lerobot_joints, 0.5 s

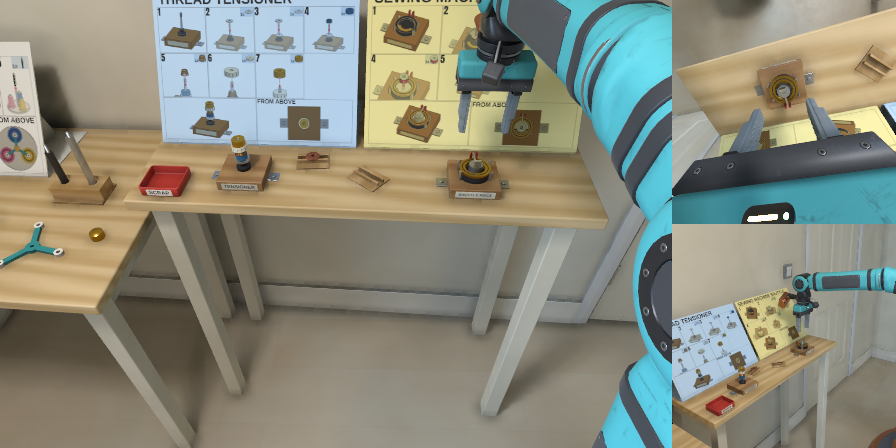R joints 4 3 95 0 82 6, 685 -39 130, 0 0 -100, 16 99 0, 60. Camera 6 223 580, 72 0 -70, -5 -100 -5
{"j1.pos": 3.6, "j2.pos": 2.7, "j3.pos": 94.7, "j4.pos": 0.1, "j5.pos": 82.4, "j6.pos": 5.5, "grip.pos": 54}

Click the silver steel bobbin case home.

{"done": true}
